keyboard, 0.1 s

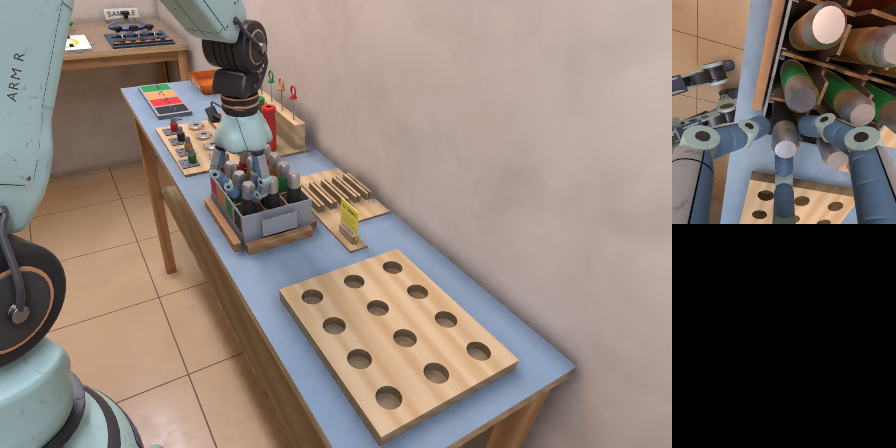R -138 426 717, 1 100 1, 96 -1 27, 30, tips 0 -23 146, 20 12 146, -20 11 146. Base. Camera 518, 3 57 82, 100 -5 0

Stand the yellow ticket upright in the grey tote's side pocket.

> r7 x5 thumb 0 4 0 index -4 -2 0 middle 3 -2 0
